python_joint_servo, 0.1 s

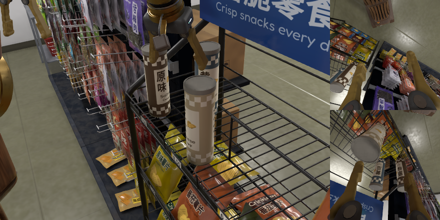R joints 156 -4 -37 123 54 -32 -69, 409 -411 248, 33 -4 -94, 12 99 0, 100. L joints 147 -7 40 91 -19 -60 47, 430 -10 284, 0 1 -100, 0 100 1, 100. Torso joints 598. Camera -195 -597 533, 78 29 -55, 31 -95 -7
right.servo_j([2.727, -0.068, -0.642, 2.144, 0.939, -0.550, -1.196])
right.gripper.move(0.100)
left.servo_j([2.568, -0.117, 0.700, 1.582, -0.336, -1.056, 0.829])
left.gripper.move(0.100)
torso.move(0.598)

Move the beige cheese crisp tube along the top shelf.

right.servo_j([2.781, -0.012, -0.746, 2.223, 0.956, -0.504, -1.254])
